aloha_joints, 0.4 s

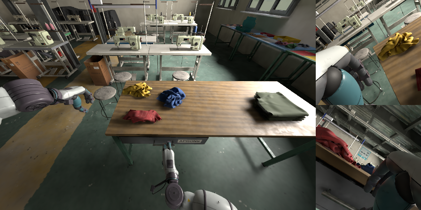R joints 20 38 -66 121 -69 -70 92, 466 -53 767, 71 -1 -71, 71 -1 71, 33, tips 22 31 153, 30 85 155, 6 85 154. L joints 86 88 -74 132 46 -54 59, 596 392 1056, 17 0 -98, -98 -1 -17, 40, tips 21 -28 153, 29 -88 154, 5 -89 154. Torso joints 501. Base. Head 0 45. Camera 183 0 1472, 71 0 -71, 0 -100 0
[1.509, 1.539, -1.291, 2.298, 0.795, -0.946, 1.021, 0.34, 0.021, -0.028, 0.153, 0.029, -0.088, 0.154, 0.005, -0.089, 0.154, 0.347, 0.656, -1.146, 2.107, -1.197, -1.214, 1.599, 0.28, 0.022, 0.031, 0.153, 0.030, 0.085, 0.155, 0.006, 0.085, 0.154, 0.501, 0.000, 0.000, 0.000, 0.000, 0.786]

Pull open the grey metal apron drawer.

[1.509, 1.539, -1.291, 2.298, 0.795, -0.946, 1.021, 0.34, 0.021, -0.027, 0.153, 0.029, -0.089, 0.154, 0.006, -0.089, 0.154, 0.350, 0.647, -1.148, 2.087, -1.216, -1.208, 1.616, 0.23, 0.022, 0.035, 0.152, 0.030, 0.082, 0.154, 0.006, 0.084, 0.154, 0.501, 0.000, 0.000, 0.000, 0.000, 0.786]
